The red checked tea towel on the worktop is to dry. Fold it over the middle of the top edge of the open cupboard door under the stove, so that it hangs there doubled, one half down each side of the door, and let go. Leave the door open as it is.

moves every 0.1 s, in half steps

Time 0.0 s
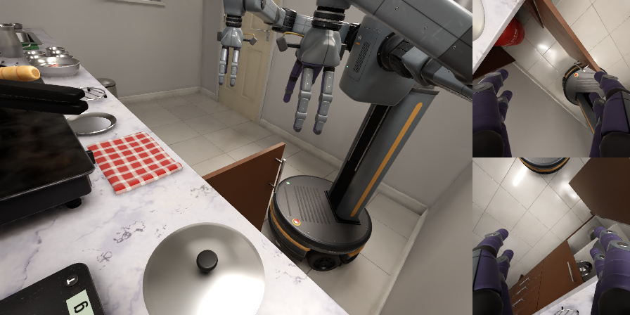C534 R500558490500600500494500400151t522413676i522587676m478587676r478413676e562508578 L546546383500600500506500600151t522588676i522412676m478412676r478588676e639518349

Lt500499500i500501500m500501500r500499500
L487502499499496501500t500491500i500509500m500509500r500491500
L466504495499492504500t500488500i500512500m500512500r500488500
L443506493497488509500t500489500i500511500m500511500r500489500
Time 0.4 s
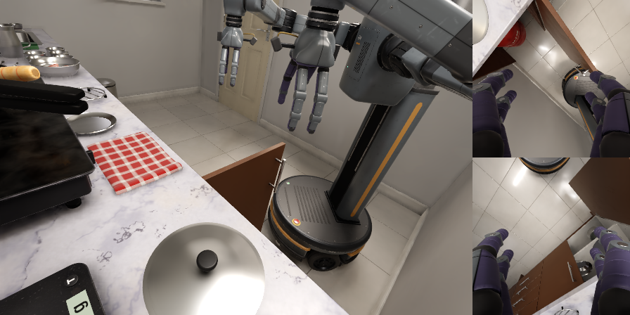C534 R500558490500600500494500400151t522413676i522587676m478587676r478413676e562508578 L541547382498600499502501600135t522577676i522423676m478423676r478577676e637516349

L428510489497484511500t500492500i500511500m500511500r500489500
L416512486496480513500t500495500i500511500m500511500r500489500
L408514484495478514500t500495500i500511500m500511500r500489500
L405516484495476514500t500494500i500511500m500511500r500489500
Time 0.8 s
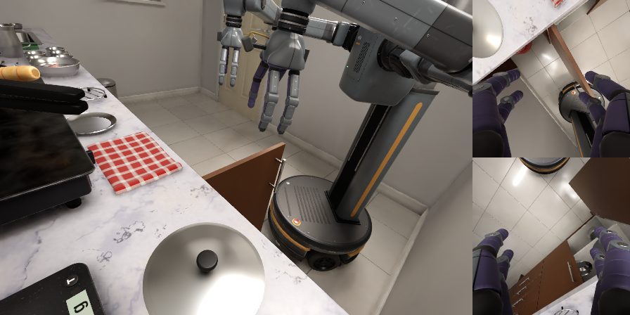C534 R500558490500600500494500400151t522413676i522587676m478587676r478413676e562508578 L522550379490599495486504599114t522569676i522436676m478436676r478564676e628511350

Re501500499 L403518485496476516500t500493500i500511500m500511500r500489500e452460512
L403518485496478516500t500492500i500511500m500511500r500489500e452454515
R501500501 L405518484495478517500t500492500i500511500m500511500r500489500e452456518
L406524482495476517500t500491500i500512500m500512500r500488500
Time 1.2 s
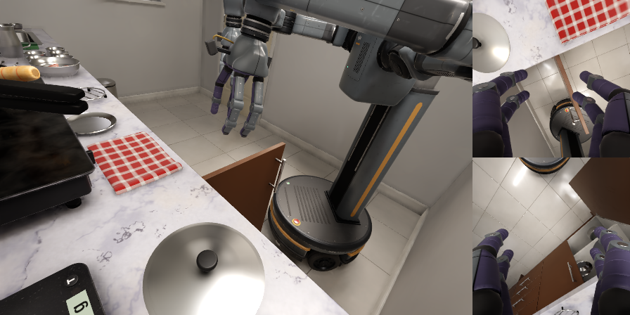C534 R500558490500600500494500400151t522413676i522587676m478587676r478413676e562508578 L500554375481598489468504595091t522559676i522449676m478449676r478551676e616501353

L406526482495476517500t500491500i500512500m500512500r500488500
L406528479495478517500t500491500i500505500m500505500r500495500e440462531
L408532481495478517500t500491500i500504500m500504500r500496500e440458537
L409534482495476517500t500489500e437464542
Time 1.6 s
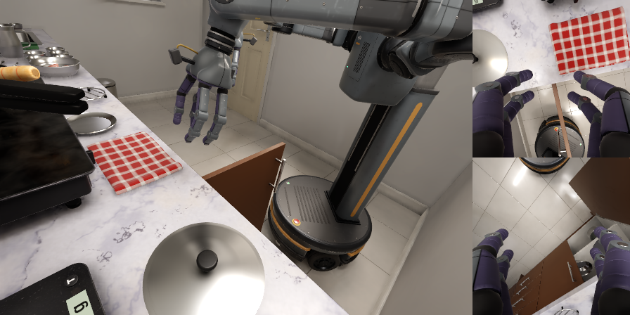C534 R500558490500600500494500400151t522413676i522587676m478587676r478413676e562508578 L479561370474595481451504587071t522548676i522457676m478457676r478543676e602492360

L413540481495478514500t500493499i500515498m500515498r500485498e435470548
L422544481495480514500t500497500i500501500m500501500r500499500e437478548
L434544479495482514500t500492499i500508499m500508499r500492499e449488542
L453540483496484513500t500499500i500494500m500494500r500506500e461498532
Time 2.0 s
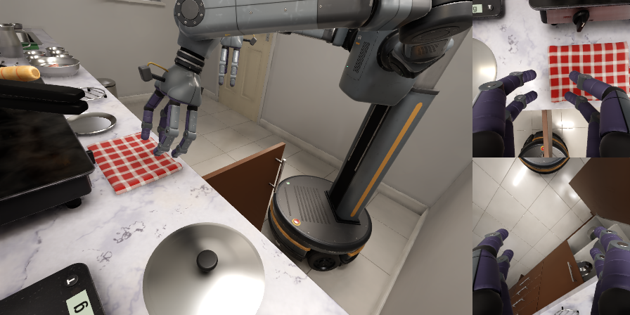C534 R500558491500600500494500400151t522413676i522587676m478587676r478413676e562508578 L463570365469591473438502579055t522539676i522465675m478465675r478535675e588487371

L470534488499488510500r500504500e474498525
L486524492499494507500e486496514
Lt500501500
hold
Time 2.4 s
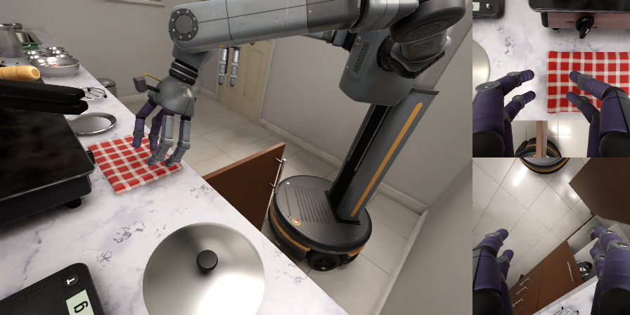C534 R500558491500600500494500400151t522413676i522587676m478587676r478413676e562508578 L460574364467590471435500576062t522541676i522460675m478460675r478540676e584486375

hold
L497500500
L481506493503500497500
L467512485504500496500
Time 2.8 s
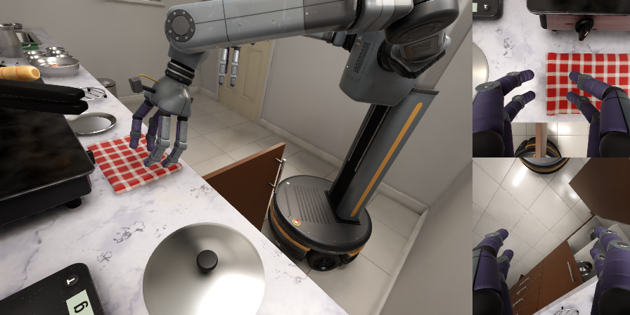C534 R500558490500600500494500400151t522413676i522587676m478587676r478413676e562508578 L458574363467590472435500576062t522541676i522460675m478460675r478540676e582488376

L466526484504500496500
L471540486504500496500e458528532
L479544491504500496500e463510542
L487542496e468494542
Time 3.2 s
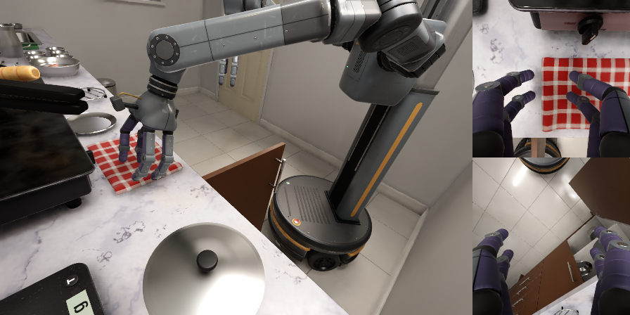C534 R500558490500600500494500400151t522413676i522587676m478587676r478413676e562508578 L451584360472593476435500576062t522541676i522459675m478459675r478540676e573493384

L494534497500500500500e481492532
L500524497e489496517
L501514499e496498507
Li500500501m500500501e499496504
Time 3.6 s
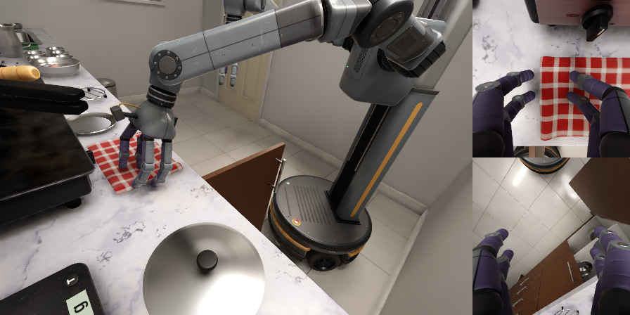C534 R500558491500600500494500400151t522413676i522587676m478587676r478413676e562508578 L451588360471593476435499576062t522541676i522459675m478459675r478540675e570492388

Lr500501501
hold
Lt500499500i500502500m500502500r500499501
L501506499t500495501i500505500m500505500r500496501
L501502499t500495500i500505500m500505500r500495500
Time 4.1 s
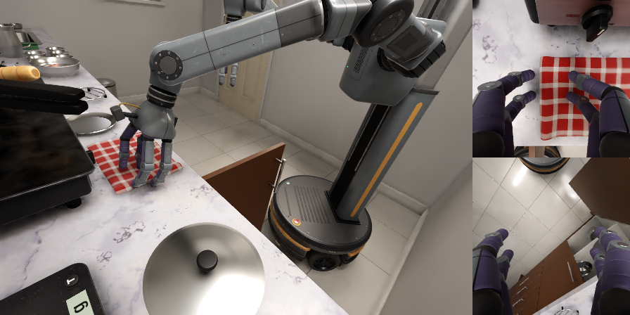C534 R500558491500600500494500400151t522413676i522587676m478587676r478413676e562508578 L451587360471593476435499576057t522538676i522462676m478462676r478539676e570491389

Lt500495500i500505500m500505500r500495500
Lt500494500i500506500m500505500r500495500
Lt500495500i500506500m500505500r500495500
Lt500495500i500506500m500505500r500495500
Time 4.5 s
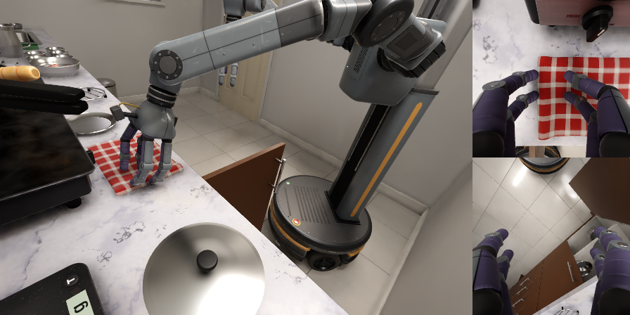C534 R500558491500600500494500400151t522413676i522587676m478587676r478413676e562508578 L451587360471593476435500576044t522531676i522469676m478468676r478535676e570491389

Lt500495500i500506500m500505500r500495500
Lt500495500i500506500m500505500r500495500
Lt500495500i500506500m500505500r500495500
Lt500495500i500506500m500505500r500495500
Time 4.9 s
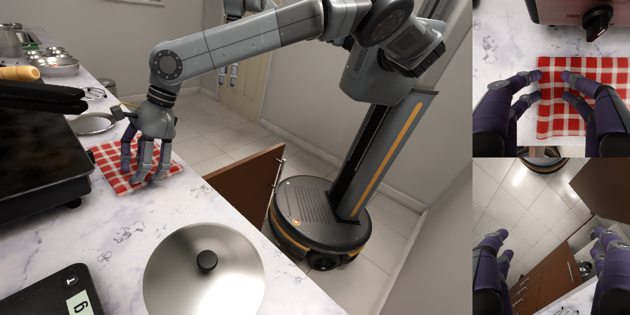C534 R500558491500600500494500400151t522413676i522587676m478587676r478413676e562508578 L451587360471593476435500576030t522525676i522476676m478473676r478531676e570491389

Lt500495500i500506500m500505500r500495500
Lt500495500i500506500m500506500r500495500
Lt500495500i500506500m500506500r500495500
Lt500495500i500506500m500506500r500495500
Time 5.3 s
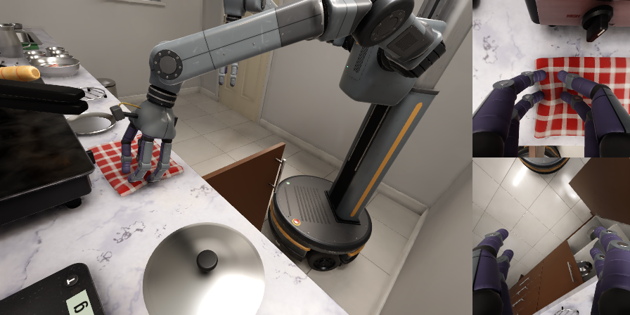C534 R500558491500600500494500400151t522413676i522587676m478587676r478413676e562508578 L451587360471593476435500576017t522519676i522483676m478478677r478528676e570491388

Lt500495500i500506500m500506500r500495500
Lt500495500i500506500m500507499r500494500
Lt500495500i500506500m500507499r500494500
Lt500495500i500506500m500507499r500494500
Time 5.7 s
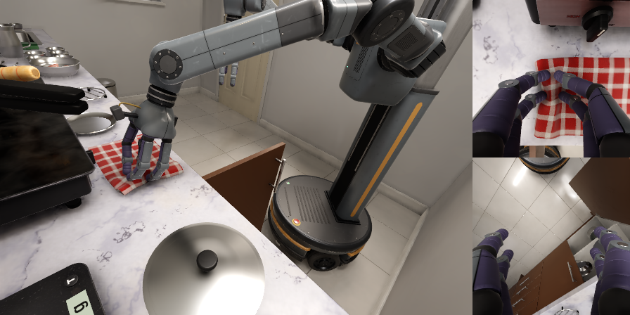C534 R500558491500600500494500400151t522413676i522587676m478587676r478413676e562508578 L451587360471593476435500576004t522512676i522490676m478483676r478524677e570491389

Lt500495500i500506500m500507500r500493500
Lt500495500i500506499r500493499
Lt500495500i500506499m500506499r500492499
Lt500494499m500507499r500492499
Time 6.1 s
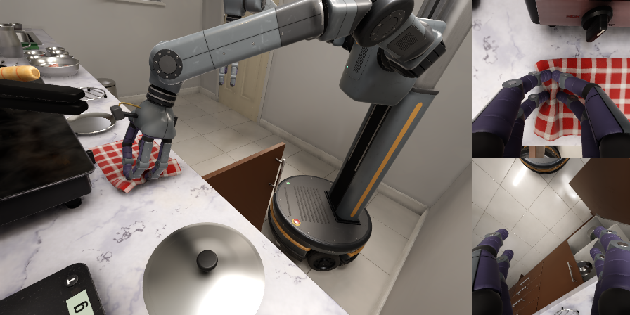C534 R500558491500600500494500400151t522413676i522587676m478587676r478413676e562508578 L451587360471593476435500576000t522509677i522493677m478489677r478519676e570491389

Lt500493499m500507499
Lr500494500
Lm500507499r500499499
Lt500494498i500507497m500506498r500494498
Lt500482491i500525487m500523488r500476489
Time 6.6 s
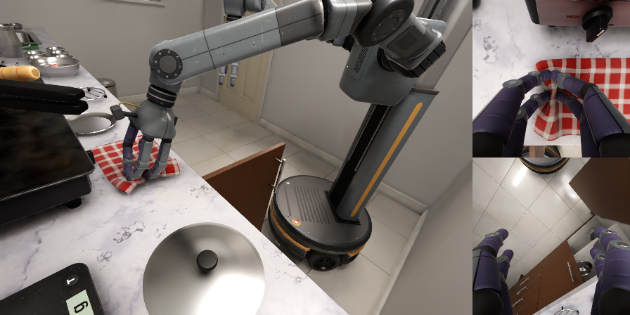C534 R500558491500600500494500400151t522413676i522587676m478587676r478413676e562508578 L451587360471593476435500576000t522506678i522492678m478492677r478517677e570491389

Lt500471483i500540474m500537476r500461479
Lt500466478i500548466m500544469r500455472
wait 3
L501502501
L501488501
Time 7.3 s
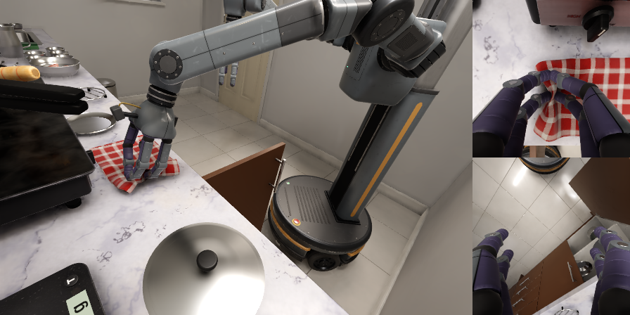C534 R500558491500600500494500400151t522413676i522587676m478587676r478413676e562508578 L451587360471593476435500576000t522504676i522492677m478493676r478514675e570491389

L502472504
L504450507
L509434511
L510422515
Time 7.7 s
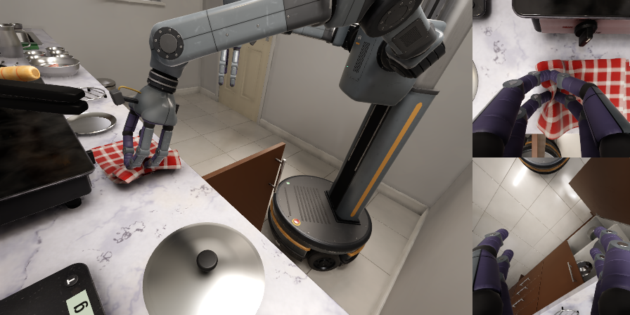C534 R500558491500600500494500400151t522413676i522587676m478587676r478413676e562508578 L452577361471593475435500576000t522504676i522492677m478494676r478514675e572485388

L512414520
L513410524e524456498
L516410527501498499500e525464494
L519410529e527470490
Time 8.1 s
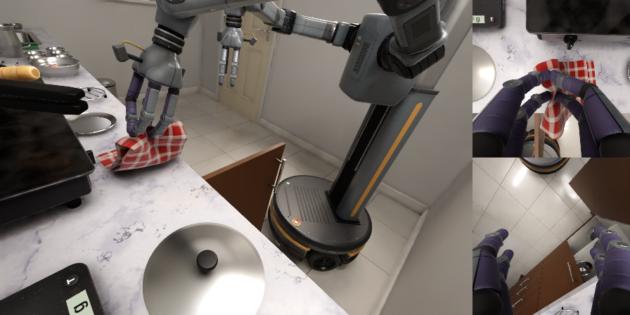C534 R500558491500600500494500400151t522413676i522587676m478587676r478413676e562508578 L455558366471593476434499576000t522504676i522492677m478494676r478514675e578475387

L520410531e525470491
L522412532e524472492
L522414532499498499500e522476494
L523422531e521480495
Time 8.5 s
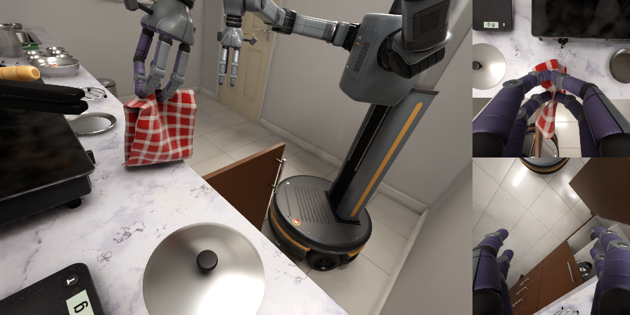C534 R500558490500600500494500400151t522413676i522587676m478587676r478413676e562508578 L460538373471592475434500575000t522504676i522492677m478494676r478514675e585468385

L523430528e518486493
L520444522e517488494
L516456515
L510476510
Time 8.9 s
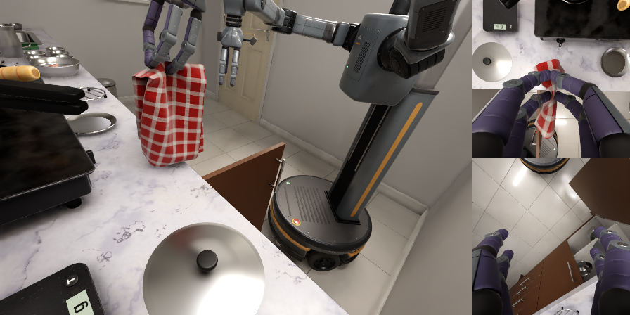C534 R500558490500600500494500400151t522413676i522587676m478587676r478413676e562508578 L464525378472592475434500575000t522504676i522492677m478494676r478514675e589465384

hold
hold
hold
hold
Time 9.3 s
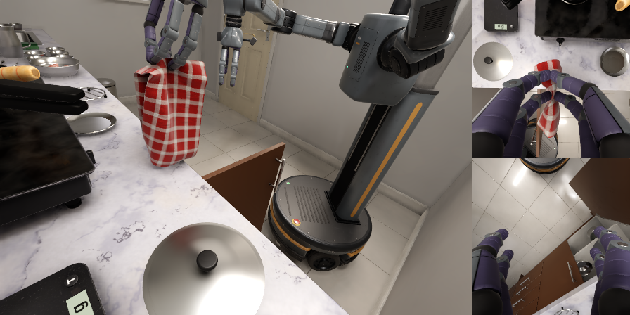C534 R500558490500600500494500400151t522413676i522587676m478587676r478413676e562508578 L465525378472593475434500575000t522504676i522492677m478494676r478514675e589464384

hold
hold
hold
hold
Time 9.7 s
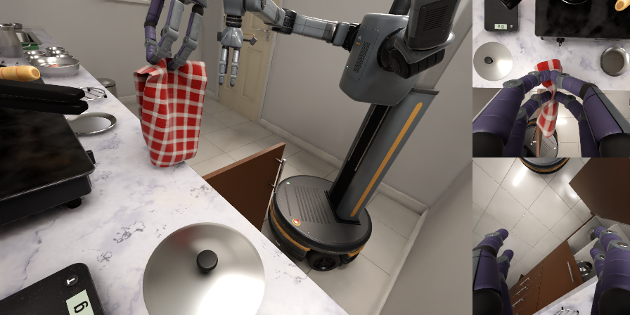C534 R500558491500600500494500400151t522413676i522587676m478587676r478413676e562508578 L465524379472593475434500575000t522504676i522492677m478494676r478514675e589465384

hold
hold
L517496511
L536494523
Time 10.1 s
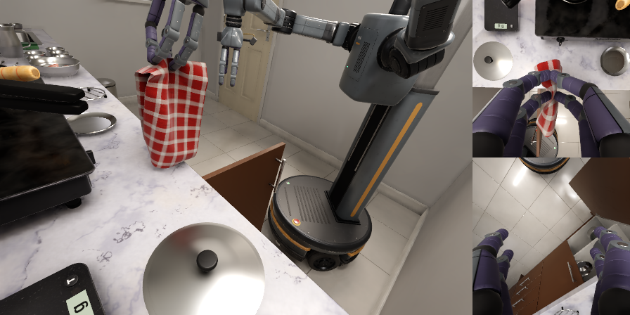C534 R500558490500600500494500400151t522413676i522587676m478587676r478413676e562508578 L466525379472593475434500575000t522504676i522492677m478494676r478514675e590464383

L554490533
L570492542
L580500549
L585512556
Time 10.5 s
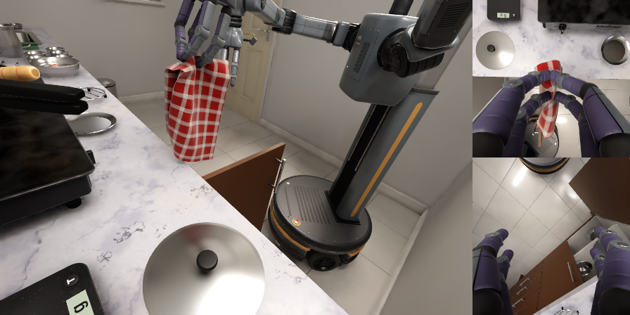C534 R500558490500600500494500400151t522413676i522587676m478587676r478413676e562508578 L480524389471592475434500575000t522504676i522492677m478494676r478514675e602460378

L582530556
L575544555e538506475
L566562549
L559574543
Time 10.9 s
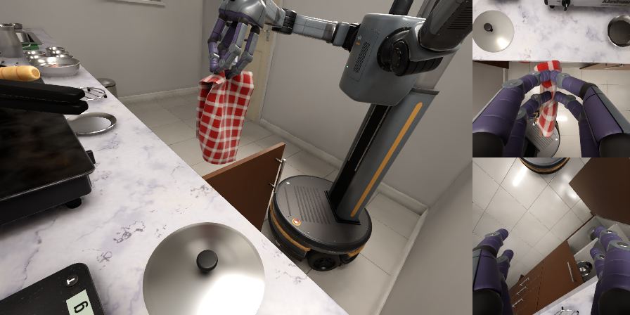C534 R500558491500600500494500400151t522413676i522587676m478587676r478413676e562508578 L497533401471592474434500575000t522504676i522492677m478494676r478514675e611460372

L553584531
L549590522
L543594508
L537592496
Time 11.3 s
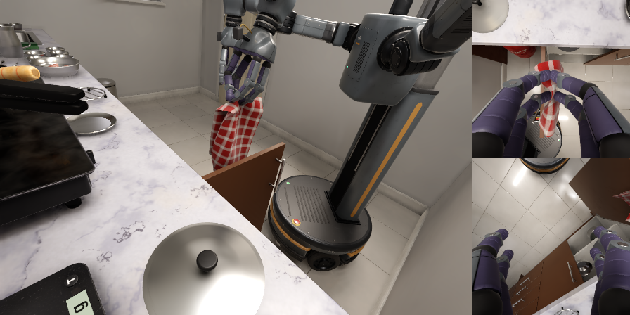C534 R500558491500600500494500400151t522413676i522587676m478587676r478413676e562508578 L508553406472592474434500575000t522504676i522492677m478494676r478514675e614463369

L531586491504500501500
L525576485507500504500
L525566477506500506500
L530558468506500506500
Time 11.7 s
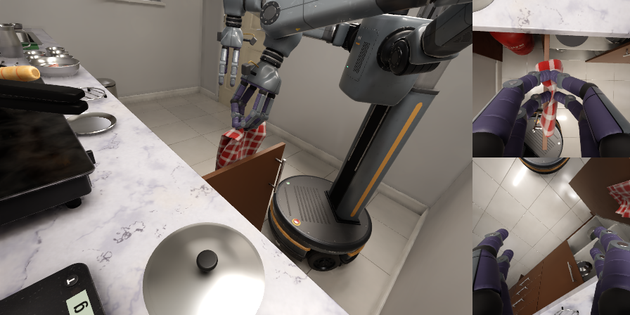C534 R500558490500600500494500400151t522413676i522587676m478587676r478413676e562508578 L514571402469592478434496575000t522504676i522492677m478494676r478514675e617471363

L537548461509500505500e552520475
L541538454509500505500e561502486
L544532451506500506500e562496490
L546536452506498506500e558494494
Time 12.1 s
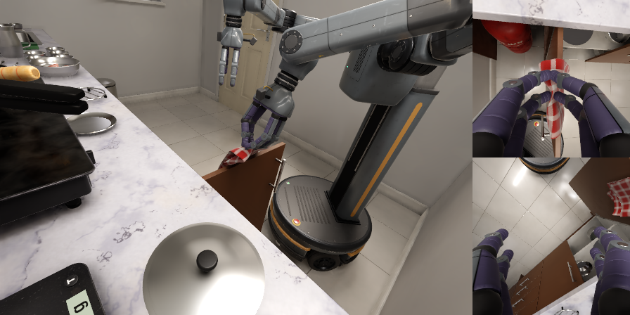C534 R500558490500600500494500400151t522413676i522587676m478587676r478413676e562508578 L523580393465592483434488574000t522504676i522492677m478494676r478514675e630473359

L539546457506498506500e547502495
L532558464506500506500
L522566477507500504500
L512570484507500504500
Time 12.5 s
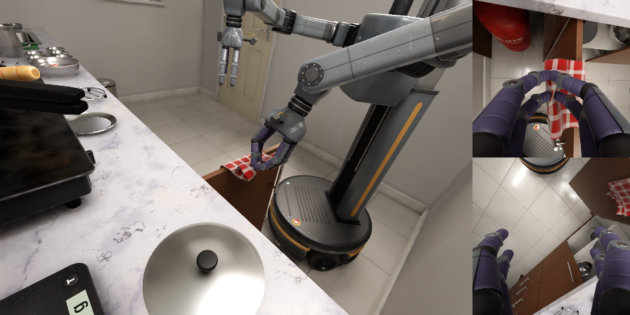C534 R500558490500600500494500400151t522413676i522587676m478587676r478413676e562508578 L529592385460591488435481573000t522504676i522492677m478494676r478514675e637474358

L506572494506500506500
L500570503506500506500
L494558506504500504500
L496542504503500503500
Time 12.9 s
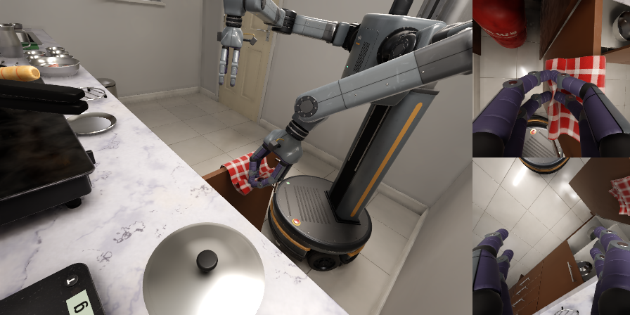C534 R500558490500600500494500400151t522413676i522587676m478587676r478413676e562508578 L530606385457590492436476573000t522504676i522492677m478494676r478514675e633483354

L499520504
L500506503
hold
hold
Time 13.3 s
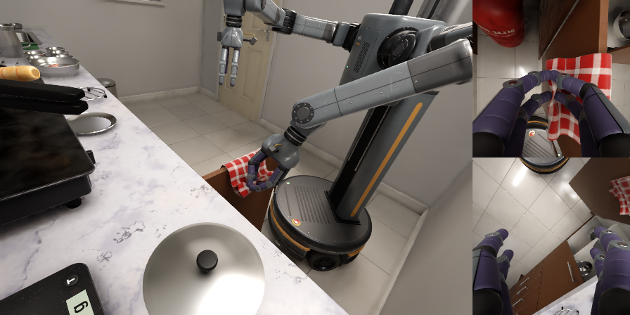C534 R500558491500600500494500400151t522413676i522587676m478587676r478413676e562508578 L529610386456590493436475572000t522504676i522492677m478494676r478514675e632486353

hold
hold
hold
hold
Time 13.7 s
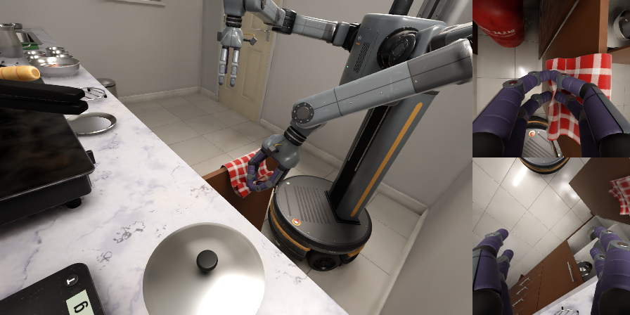C534 R500558490500600500494500400151t522413676i522587676m478587676r478413676e562508578 L529610386457590493436475572000t522504676i522492677m478494676r478514675e632486353

hold
hold
L501500499t500475483i500540473m500536476r500463478
L503498497t500500495i500511491m500507492r500488493
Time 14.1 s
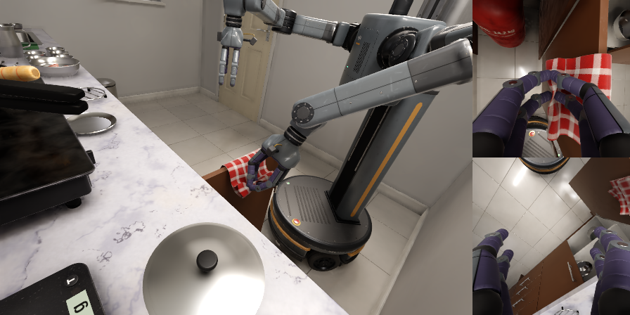C534 R500558490500600500494500400151t522413676i522587676m478587676r478413676e562508578 L529610386457590493436475572000t522504676i522492677m478494676r478514675e633486353

L503498497t500525500i500477499m500476500r500517500
L504500496t500531501i500466500m500466501r500527501
L506502494t500527502i500467502m500464502r500532502
L506500494501500501500t500515500m500481500r500517501
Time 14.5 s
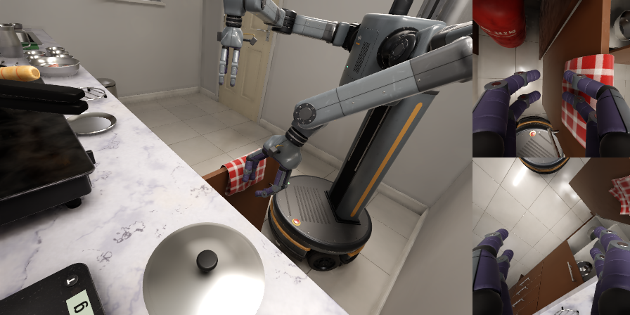C534 R500558490500600500494500400151t522413676i522587676m478587676r478413676e562508578 L530610385457590493436475572041t522531676i522471676m478470676r478531676e633484354

L507498493m500494500r500505500
L508496491m500501500r500499500
L511488488499500499500t500501500
L512474487497500497500
